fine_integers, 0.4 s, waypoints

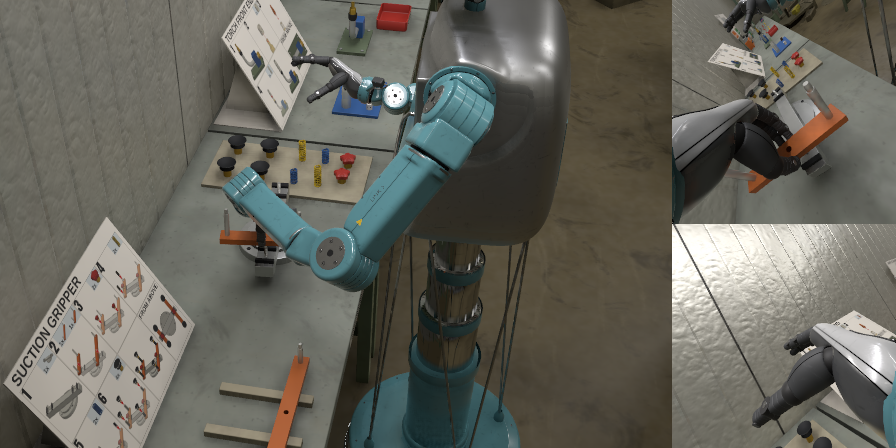R 403 -315 1100, 88 46 -9, 46 -81 38, 96, tips 15 -12 123, 21 106 124, 4 106 125. L 407 109 966, 0 0 -100, -15 99 0, 25, tips 15 -26 124, 24 -66 125, 6 -66 125. Base. Camera 20 1511 2167, 13 -77 -63, -99 -17 1
40268,-31469,109968,-20686,-9554,-20725,9600,1500,-1200,12308,2122,10561,12426,403,10631,12534,40689,10911,96625,-2323,31302,-5,2495,1505,-2603,12385,2390,-6601,12513,602,-6595,12474,0,0,0

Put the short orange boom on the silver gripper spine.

40231,-31443,109993,-20671,-9567,-20730,9600,1500,-1198,12308,2123,10560,12426,403,10630,12534,40755,9781,95625,-1502,31352,-6,1022,1621,-4126,12017,2293,-5819,12313,566,-5768,12174,-4,1,1
